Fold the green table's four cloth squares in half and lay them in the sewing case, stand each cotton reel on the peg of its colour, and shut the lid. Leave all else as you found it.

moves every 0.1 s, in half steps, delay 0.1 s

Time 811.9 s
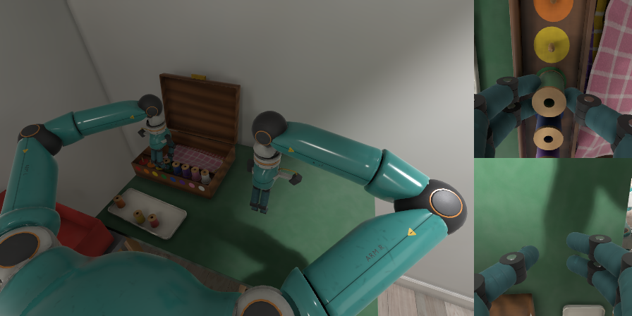C543 R518631348500600500462500407024t500479646i512520646m488520647e580585309 L434653411500600500538500593018t500517645i512481646m488483647e369598375

L500506500
L500506500
L500500500
hold
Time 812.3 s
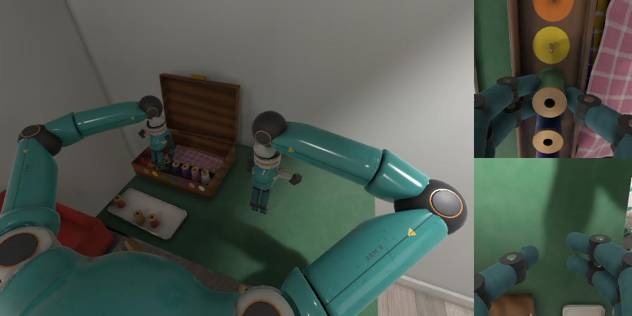C543 R518631348500600500462500407024t500479646i512520646m488520647e580585309 L434654411500600500538500593018t500517645i512481646m488483646e369598375

hold
hold
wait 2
Lt500491497i500508498m500508498
Lt500497499i500503499m500503499
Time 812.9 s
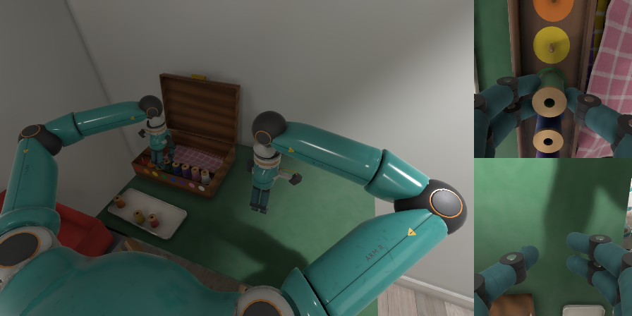C543 R518631348500600500462500407024t500479646i512520646m488520647e580585309 L434654411500600500538500593018t500517645i512481646m488483646e369598375

Lt500501500i500499500m500499500
Lt500502500i500498500m500498500
Lt500503500i500497500m500497500
Lt500504500i500496500m500496500
Lt500509500i500492500m500492500
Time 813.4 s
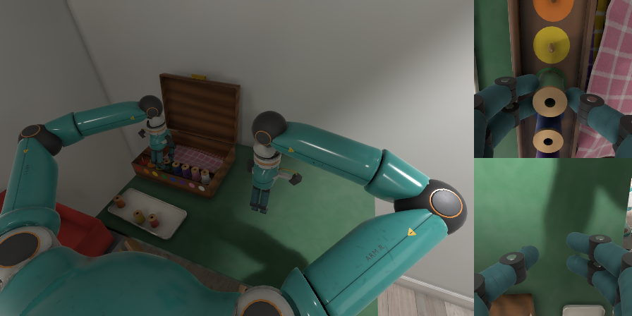C543 R518631348500600500462500407024t500479646i512520646m488520647e580585309 L434654411500600500538500593023t500520645i512479646m488481647e369598375

Li500494500
hold
hold
Lm500499500
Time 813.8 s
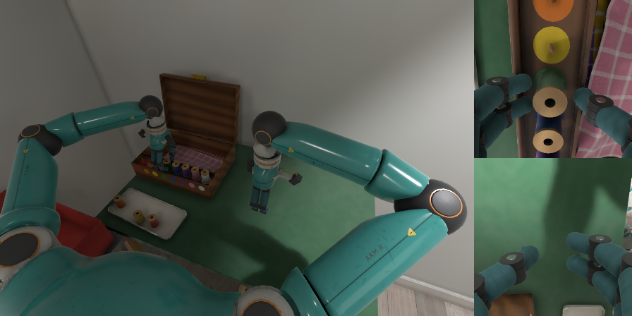C543 R518631348500600500462500407024t500479646i512520646m488520647e580585309 L434654411500600500538500593038t500528645i512473646m488473647e369598375

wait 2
L500498500
L500494500
L500484500
L500476500
L500466500
